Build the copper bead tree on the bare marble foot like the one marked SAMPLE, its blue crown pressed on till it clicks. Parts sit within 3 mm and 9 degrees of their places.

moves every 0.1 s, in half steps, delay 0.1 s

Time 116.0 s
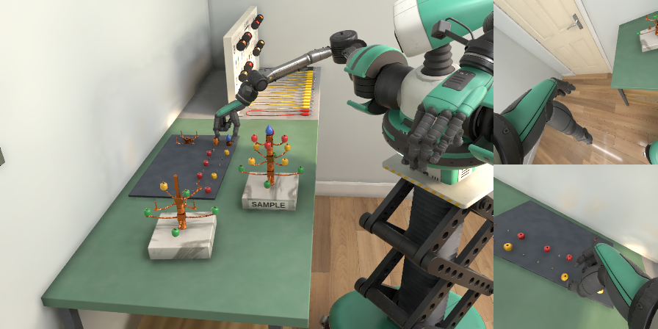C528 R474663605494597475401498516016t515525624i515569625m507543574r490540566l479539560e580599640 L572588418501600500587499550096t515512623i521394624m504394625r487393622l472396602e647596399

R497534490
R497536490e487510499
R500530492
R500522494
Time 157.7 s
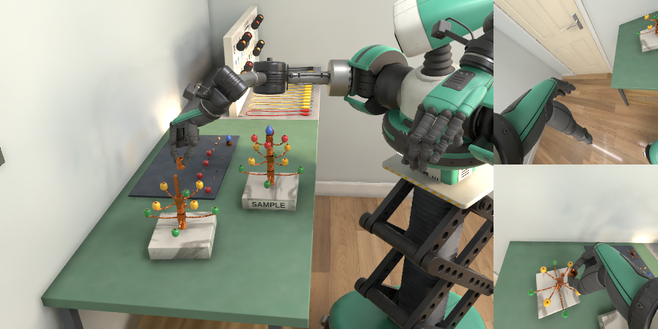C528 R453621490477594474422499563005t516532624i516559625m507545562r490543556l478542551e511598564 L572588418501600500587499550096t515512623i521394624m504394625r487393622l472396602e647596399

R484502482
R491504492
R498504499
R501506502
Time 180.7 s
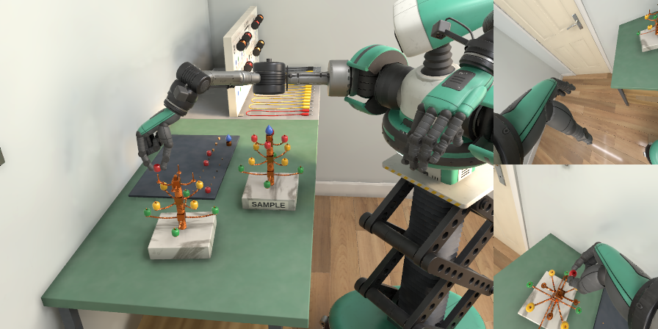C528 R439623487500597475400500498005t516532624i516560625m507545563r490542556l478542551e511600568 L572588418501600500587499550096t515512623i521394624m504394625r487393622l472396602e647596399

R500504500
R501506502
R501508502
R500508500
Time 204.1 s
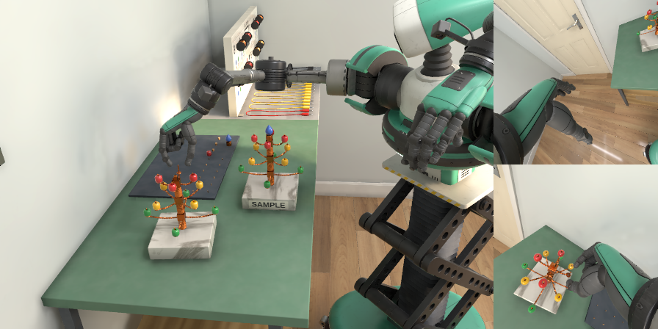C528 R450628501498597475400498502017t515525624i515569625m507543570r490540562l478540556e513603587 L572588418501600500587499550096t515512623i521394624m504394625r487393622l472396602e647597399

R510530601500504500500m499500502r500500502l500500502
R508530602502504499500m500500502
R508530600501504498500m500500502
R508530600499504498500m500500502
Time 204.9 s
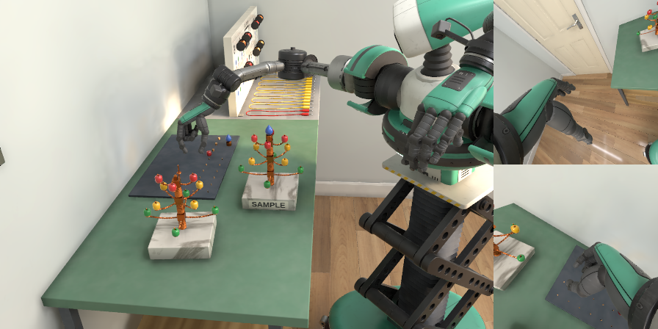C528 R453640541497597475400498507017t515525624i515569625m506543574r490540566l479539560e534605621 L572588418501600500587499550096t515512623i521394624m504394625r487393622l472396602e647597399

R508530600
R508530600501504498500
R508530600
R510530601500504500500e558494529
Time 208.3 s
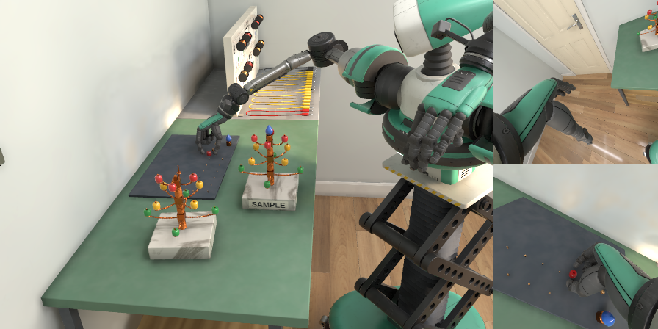C528 R458672603495597475401499516017t515525624i515569625m506544574r490540566l479539560e561599636 L572588418501600500587499550096t515512623i521394624m504394625r487393622l472396602e647596399

Ri500496500
Rt499504500i500496500
Rt499504500i500496500
Rt500504500i501496500
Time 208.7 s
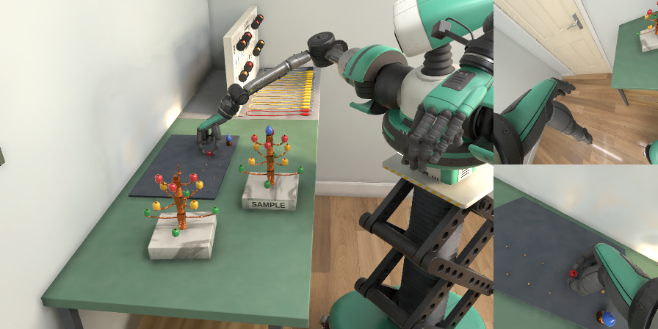C528 R458673603495597475401499516009t515530624i515565625m506544574r490540566l479539560e561599636 L572588418501600500587499550096t515512623i521394624m504394625r487393622l472396602e647596399

Rt500504500i500495500
R500496500t500504500i500495500
R500478500t500502499i500498499e507506502
R499458498t501507498i501494498m500500498r500500498l500500498
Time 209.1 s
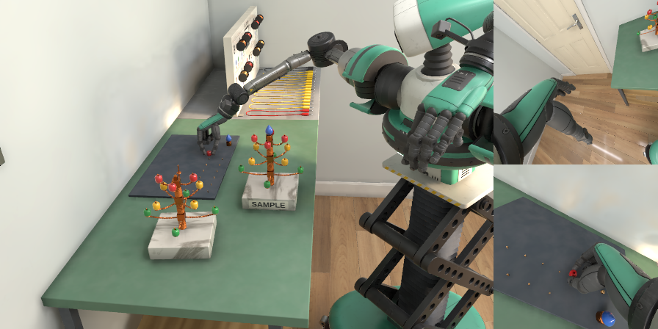C528 R458672603495597475401499516005t515532625i515561626m506544575r490540566l479539560e561599636 L572588418501600500587499550096t515512623i521394624m504394625r487393622l472396602e647596399

R498442480t502511496i502490496m500500497r500500497
R498434457t501511497m500500497l501500497
R497440430t501511497i502489497m500500497r500500497
R493450410m500500497r500500497l501501497
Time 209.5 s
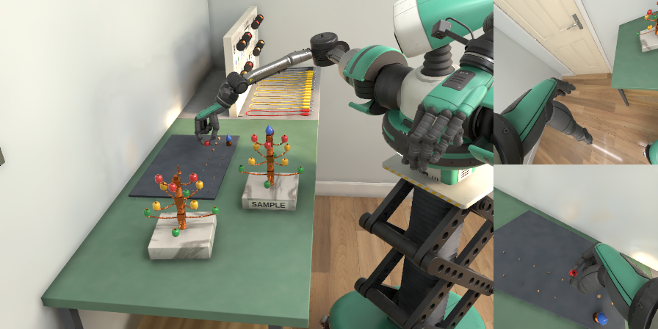C528 R458660596495597475401499516004t515533624i516561625m506544572r490540563l479539557e562599637 L572588418501600500587499550096t515512623i521394624m504394625r487393622l472396602e647596399

R491456403m500500497
R490458401m500500497r500500497l500500498
R492458400m500500497l500500498
R492460400m500500497r500501497l500500498
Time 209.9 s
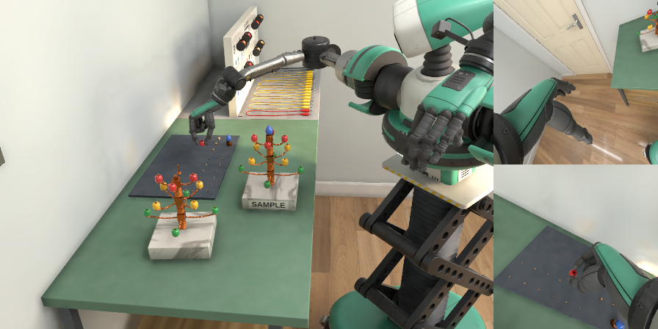C528 R456650575495597475401499516004t515534624i516561625m507544568r490540560l479540554e554601634 L572588418501600500587499550096t515512623i521394624m504394625r487393622l472396602e647597399

R494460400500498500500
R492460400m500500497r500501498l500501498
R493458402
R493458402e435506448
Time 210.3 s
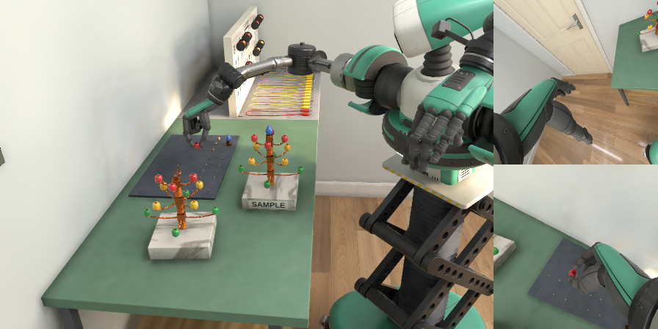C528 R454641553495597475401499516004t515534624i516561625m507544564r490541557l478541552e541604626 L572588418501600500587499550096t515512623i521394624m504394625r487393622l472396602e647597399

R492460400m500501499r500502499l500501499e434500438
R492458400
R492460400
R492460400
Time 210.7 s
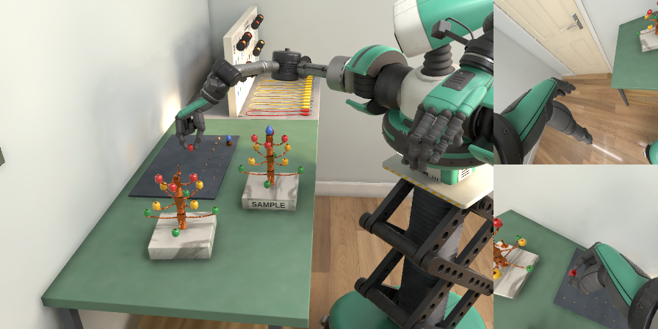C528 R453632532495597475401499516004t515534624i516561625m507545563r490542556l478542551e527604613 L572588418501600500587499550096t515512623i521394624m504394625r487393622l472396602e647596399

R493460402
R493460404
R495466410
R496474420
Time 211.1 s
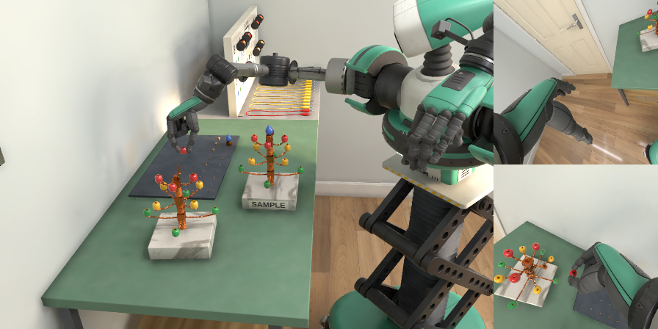C528 R451624510495597475401499515004t515534624i516561625m507545563r490543556l478542551e516603594 L572588418501600500587499550096t515512623i521394624m504394625r487393622l472396602e647596399

R497490447
R498504471
R499508490
hold
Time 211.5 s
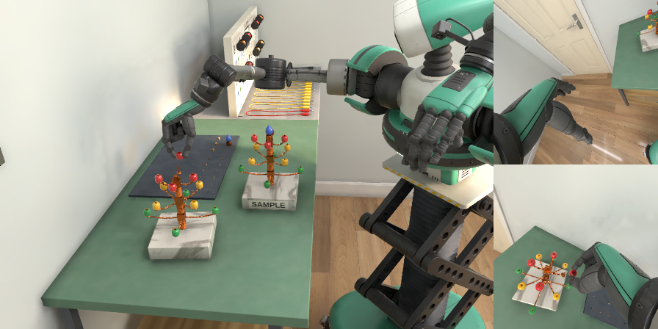C528 R451623500495597475401499516004t515534624i516561625m507545563r490543556l478542551e513601583 L572588418501600500587499550096t515512623i521394624m504394625r487393622l472396602e647596399

R500498500
R500498500
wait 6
R501500502
hold
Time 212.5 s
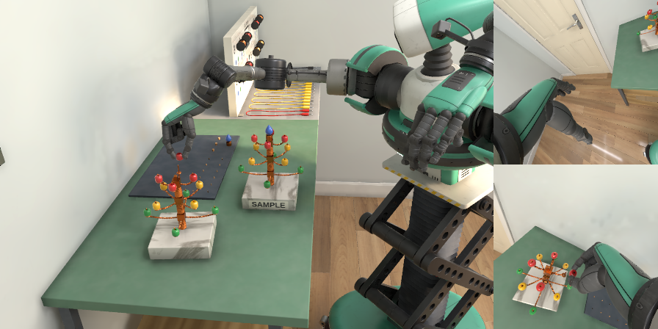C528 R451623500495597475401499515004t515534624i516561625m507545563r490543556l478542551e512602583 L572588418501600500587499550096t515512623i521394624m504394625r487393622l472396602e647596399

Rt502511497r499501500
hold
R499498498
R496500487
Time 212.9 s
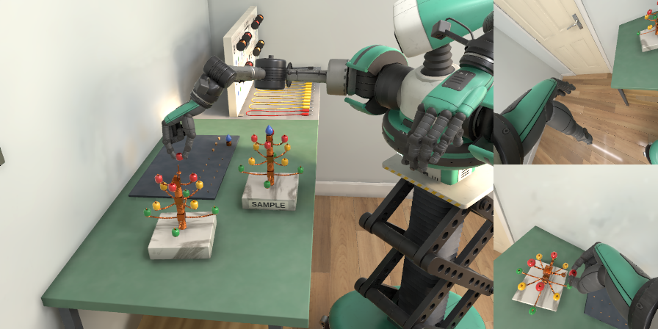C528 R451623500495597475401499516004t515534624i516561625m507545563r490543556l478542551e513602583 L572588418501600500587499550096t515512623i521394624m504394625r487393622l472396602e647596399

R495502474
R496504480
R500504492
R500504500
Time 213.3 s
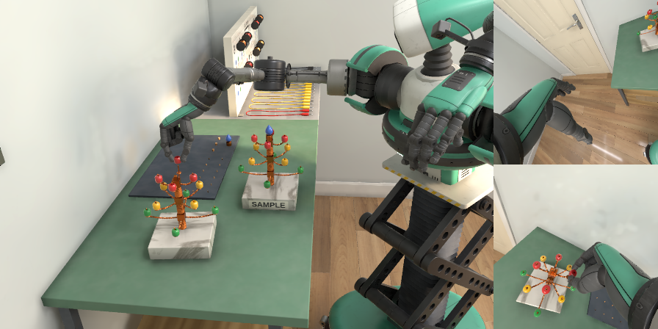C528 R450623496495597475401499515004t515534624i516561625m507545563r490543556l478542551e512601579 L572588418501600500587499550096t515512623i521394624m504394625r487393622l472396602e647596399

R501504502
R501506502
R500508500
R500508500
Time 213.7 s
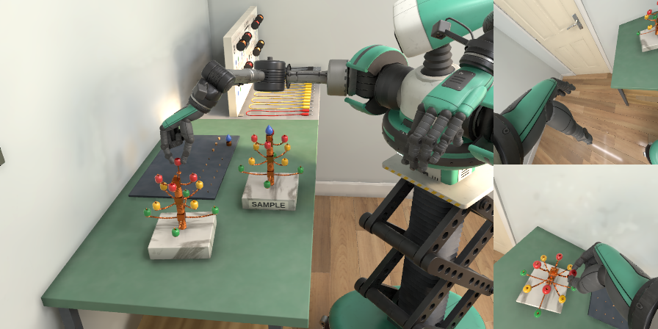C528 R450624496495597475401499516004t515534624i516561625m507545563r490543556l478542551e512602580 L572588418501600500587499550096t515512623i521394624m504394625r487393622l472396602e647596399

R500506500
R500504500
R500502500
hold
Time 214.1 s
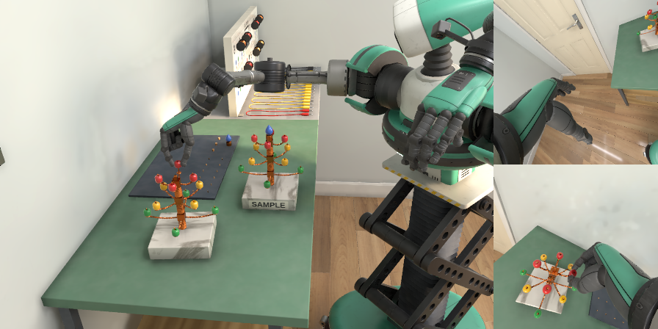C528 R450626496495597475401499516004t515534624i516561625m507545563r490543556l478542551e512603580 L572588418501600500587499550096t515512623i521394624m504394625r487393622l472396602e647596399

hold
hold
R502508501
R502514501
R500514500
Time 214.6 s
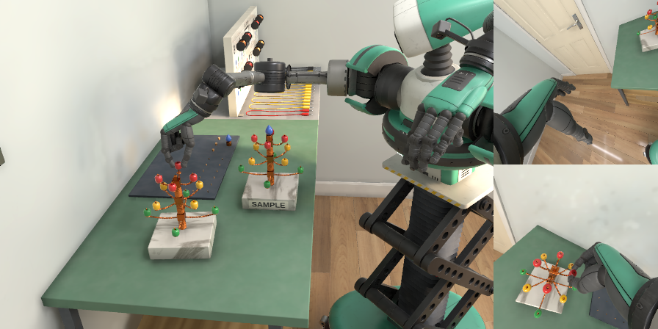C528 R450627496495597475401499515004t515534624i516561625m507545563r490543556l478542551e512603580 L572588418501600500587499550096t515512623i521394624m504394625r487393622l472396602e647596399

R500512500
hold
hold
hold
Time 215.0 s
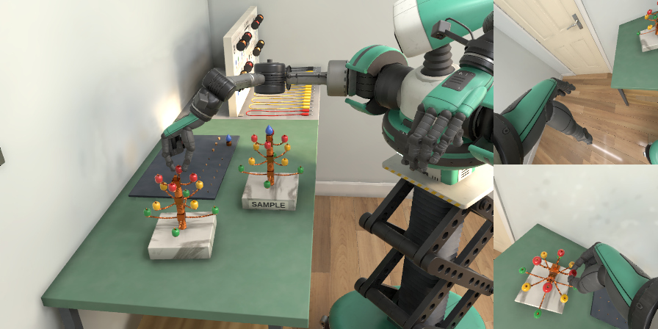C528 R450629496495597475401499515004t515534624i516561625m507545563r490543556l478542551e512604581 L572588418501600500587499550096t515512623i521394624m504394625r487393622l472396602e647596399

Rt501505498i500494498
Rt500501500i500499500
Rt500499500i500501500
Rt500499500i500502500
Rt500498500i500502500
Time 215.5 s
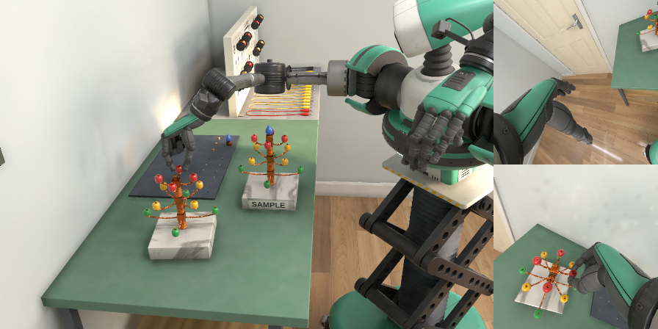C528 R450629496495597475401499515006t515532624i516562626m507545563r490543556l478542551e512604581 L572588418501600500587499550096t515512623i521394624m504394625r487393622l472396602e647596399

Rt500497500i500503500
Rt500494500i500506500m500498503r500498503l500499503
Rm500499503r500499503
Rt500496500i499503500m500498508r500498506l501498506
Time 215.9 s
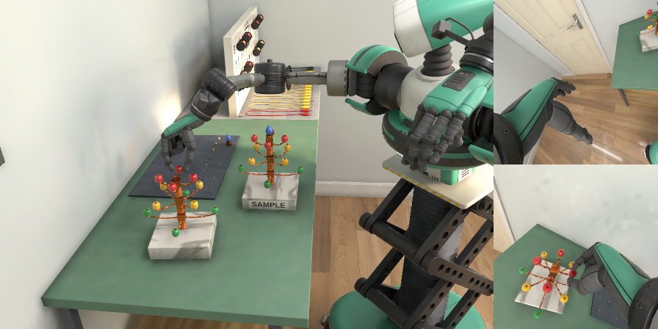C528 R450629496495597475401499515011t515529624i516566626m507545564r490543557l478542551e512604581 L572588418501600500587499550096t515512623i521394624m504394625r487393622l472396602e647596399

Rm500499507l501499504
Rm499500506l500500503
Rm500500502r500500502l500500502
R501492502m500501502r500500502
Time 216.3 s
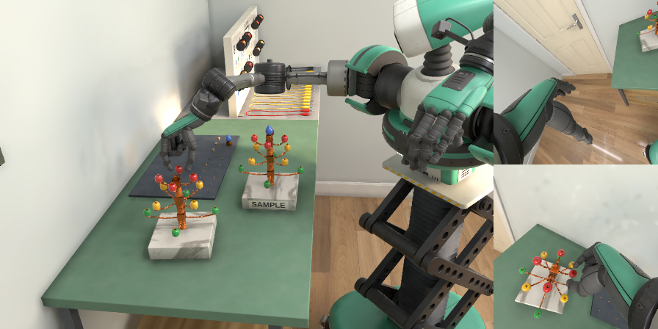C528 R450629496495597475401499515016t515525624i515569626m507543572r490541562l478540557e512604581 L572588418501600500587499550096t515512623i521394624m504394625r487393622l472396602e647596399

R502476506r500500502
R503460510r500500502l501500501
R503452512
R501460510r500499501
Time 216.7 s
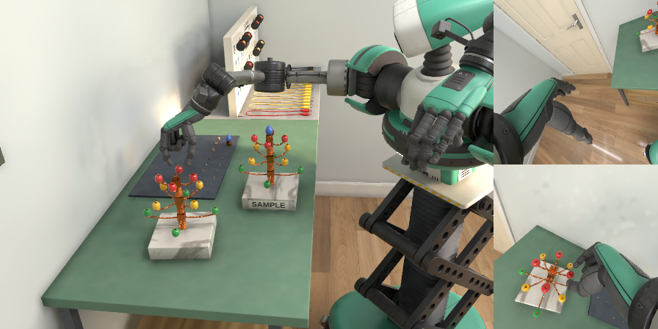C528 R450625497495597475401499516016t515525624i515569626m507544574r490541565l478540558e512602581 L572588418501600500587499550096t515512623i521394624m504394625r487393622l472396602e647596399

R501480504l500499501
hold
hold
hold
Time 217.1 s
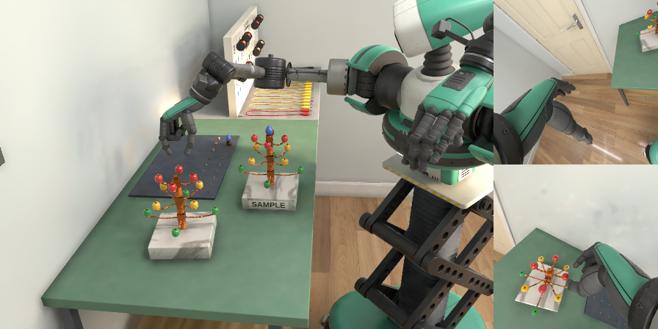C528 R451620499495597475401499516016t515525624i515569626m507544574r490540566l478539560e512600581 L572588418501600500587499550096t515512623i521394624m504394625r487393622l472396602e647596399

Rt500499500i500502500m500500501
Rt500491502i500511502m499500510
Rt500478502i503523502m498514535
Rt500469499i506530499m497543547
Rt500472497i506523497m499557538
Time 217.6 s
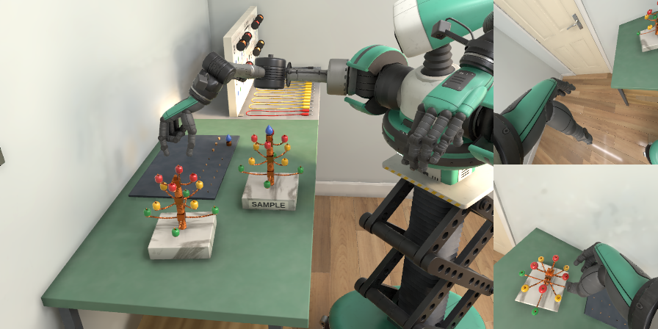C528 R451620499495597475401499516032t515515626i516581628m506544588r490540566l478539560e512600581 L572588418501600500587499550096t515512623i521394624m504394625r487393622l472396602e647596399

Ri506514497m502547516
Rm503525502
Rm502510499
hold
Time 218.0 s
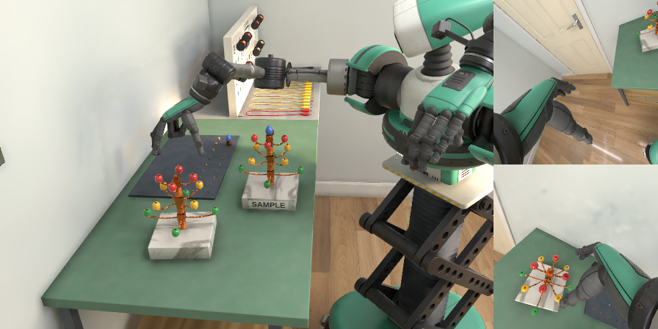C528 R451620498495597475401499516096t515489623i523604625m505600626r490540566l478539560e512600581 L572588418501600500587499550096t515512623i521394624m504394625r487393622l472396602e647596399

hold
R503504518t500505501i500497501m500499500
R507510538502500499500t500512501i500490501m500493500
R511516561504500499500t500516501i500485501m500488500
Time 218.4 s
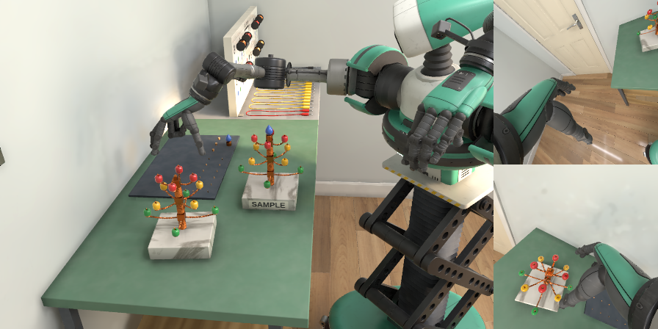C528 R451620500495597475401499515096t515489623i524605624m507606625r490540566l478539560e512601582 L572588418501600500587499550096t515512623i521394624m504394625r487393622l472396602e647596399

R516522579506500500500t500514500i500488500m500488500
R520528590506500500500t500513500i500489500m500488500
R521530596506500498500t500514500i500488500m500488500
R520530598505500496500t500514500i500488500m500488500
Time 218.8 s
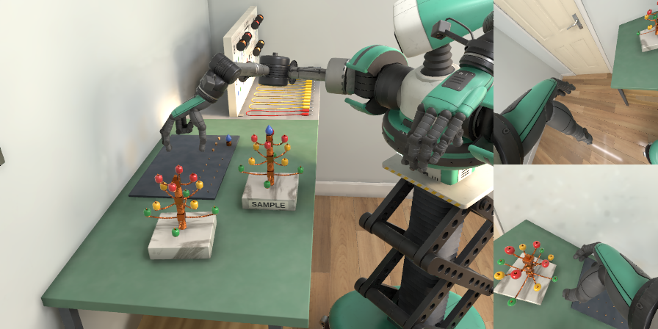C528 R454625516494598479401498516068t515507624i524589625m506592625r490540566l478539560e517603596 L572588418501600500587499550096t515512623i521394624m504394625r487393622l472396602e647596399

R520530600506500498500t500512500i500489500m500488500
R520530600508500498500t500508500i500489500m500488500
R522530598508500498500t500501500i500495500m500489500
R522530598506500498500t500501500i500496500m500495500
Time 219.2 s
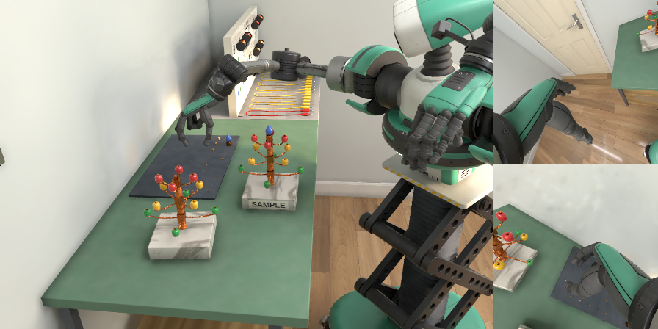C528 R458631535495598482401498516041t515521624i524575626m506578625r490540566l478539560e528604614 L572588418501600500587499550096t515512623i521394624m504394625r487393622l472396602e647596399

R520532598506500498500m500500499
R520530598506500498500t500506499i500495499m500499499r500501499l501501499
R520530598506500498500t500499500i500499500m500499500r500501500l501500500
R520532598508500498500t500503499i500498499m500497500l500500499
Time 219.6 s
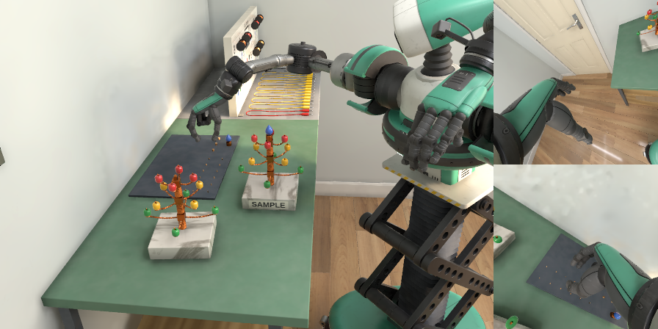C528 R463639559496599487401498515032t515524624i524569625m506572624r490540566l478539559e543603627 L572588418501600500587499550096t515512623i521394624m504394625r487393622l472396602e647596399

R522532598508500498500t500499501i500502501m500499501r500500501l500500501e573492535
R522530598506500498500i500502500e573498531
R520530598506500498500
R520530598506500500500
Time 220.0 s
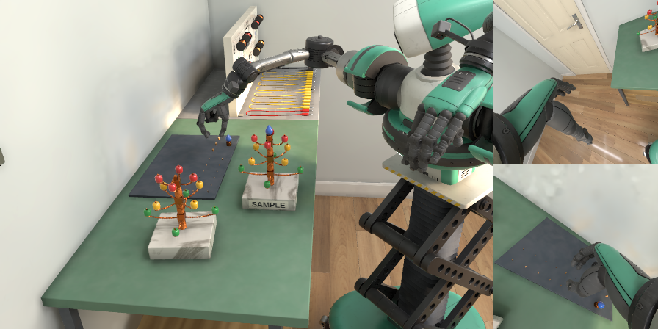C528 R467646581497600492401499515030t515524624i524569626m506570625r490541566l479539560e559601636 L572588418501600500587499550096t515512623i521394624m504394625r487393622l472396602e647596399

R520532600506500500500
R520532598506502498500
R521532596506502498500
R519530588506500498500e543498504
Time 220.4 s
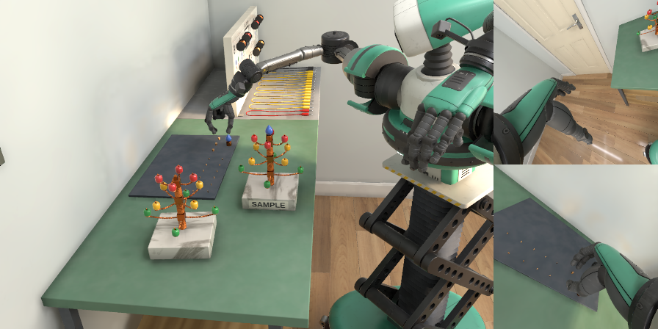C528 R471653603498600497401499515031t515524625i524570625m506570625r490541566l479539560e572598639 L572588418501600500587499550096t515512623i521394624m504394625r487393622l472396602e647596399

R516526577506500500500
R510524551
R506522527502500499500
R501514512
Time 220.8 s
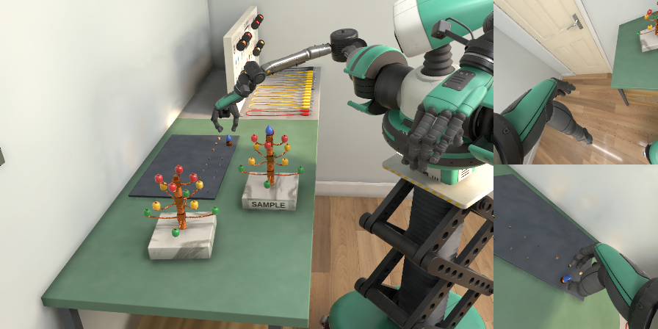C528 R475659619498600500401498516031t515524625i524570625m506570625r490541566l479539560e580597640 L572588418501600500587499550096t515512623i521394624m504394625r487393622l472396602e647596399

hold
R500500500
hold
hold
R500512500
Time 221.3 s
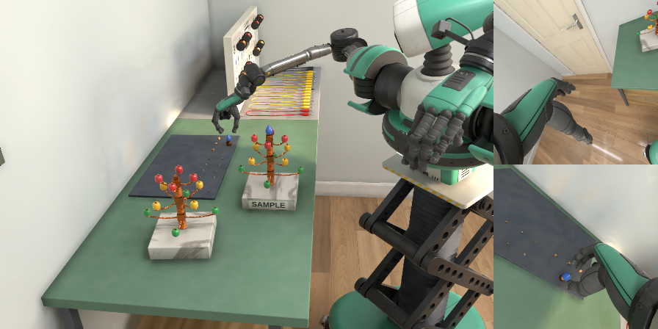C528 R475661620499600501401499515031t515524625i524570625m506570625r490541566l479539560e580597640 L572588418501600500587499550096t515512623i521394624m504394625r487393622l472396602e647596399

R502524499
R502534499
R502536501
R501530502e494508500
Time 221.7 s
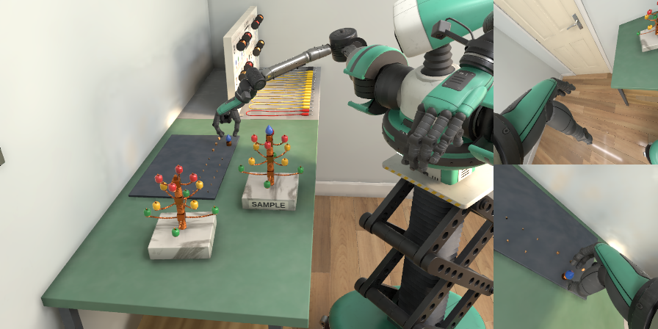C528 R475666620499600501401499515031t515524625i524570625m506570625r490541566l479539560e579597640 L572588418501600500587499550096t515512623i521394624m504394625r487393622l472396602e647596399

R500522500e494510500
hold
hold
hold
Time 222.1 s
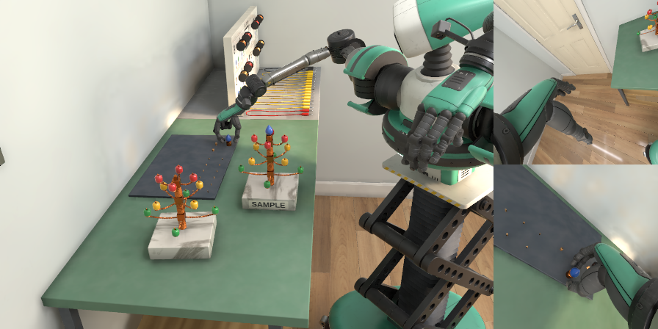C528 R475671621499600501401499515031t515524625i524570625m506570625r490541566l479539560e578598640 L572588418501600500587499550096t515512623i521394624m504394625r487393622l472396602e647597399

R500502500t500504500i500498500m500497500
Rt500507500i500496500m500495500
Rm500495500
Rt500506500i500496501m500495500
Rt500506500i500496501m500495500
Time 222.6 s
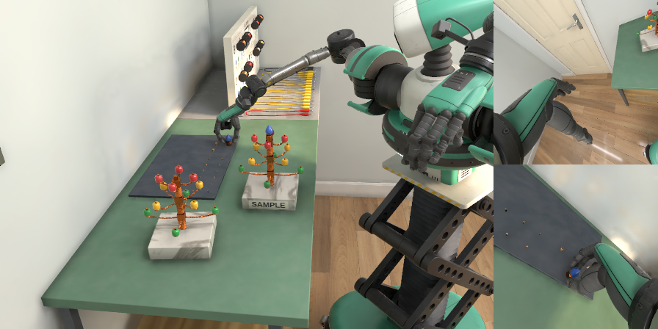C528 R475671621499600501401499515021t515530625i524567625m506565625r490541566l479539560e578598640 L572588418501600500587499550096t515512623i521394624m504394625r487393622l472396602e647597399

Rt500506500i500495500m500495500
Rt500506500i500493500m500494500
R500496500t500501499i500493499m500499499
R500480500t500506498i500497499m500497499
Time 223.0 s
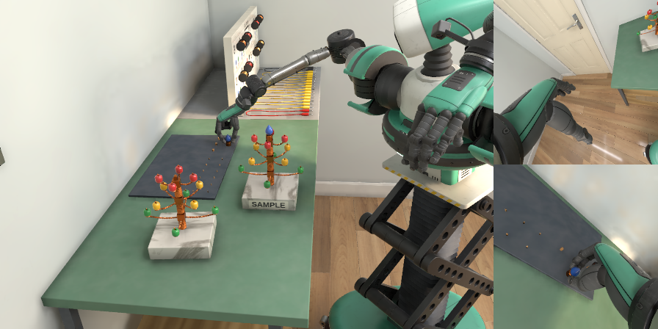C528 R475671621499600501401499515012t515534625i524562626m506561626r490541566l479539560e578598640 L572588418501600500587499550096t515512623i521394624m504394625r487393622l472396602e647597399

R501460496t501514495i499496498m499494497r500500498l500500498
R497442476499500498500t502519494i499495498m499492497r500500497l501500497
R491436453t502517495i498493498
R485444425t501515495i498492497r500500497l501501497e470508498
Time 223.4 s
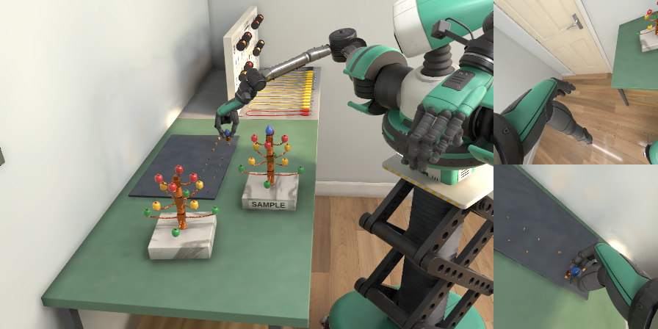C528 R475665620499600501401499516010t515536624i524561626m506560626r490541565l478539559e579597640 L572588418501600500587499550096t515512623i521394624m504394625r487393622l472396602e647597399

R480456408t501514495r500500497e453514497
R478462400l500500498
R479466398t501516494i499491497m500491496r500500497l500500498
R481468397t502518494i498490497l500500498
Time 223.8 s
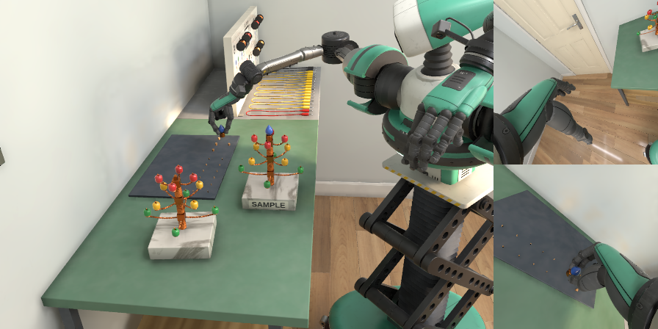C528 R471653600499600500401499516009t515537624i524561626m506560626r490540561l479540555e570599639 L572588418501600500587499550096t515512623i521394624m504394625r487393622l472396602e647596399

R481466397t502520492i498489496m500490495r500501497l500501498
R481468397r500501497l500501498
R479468398l500501498
R479468398t501516494i498490497m500491496r500501498
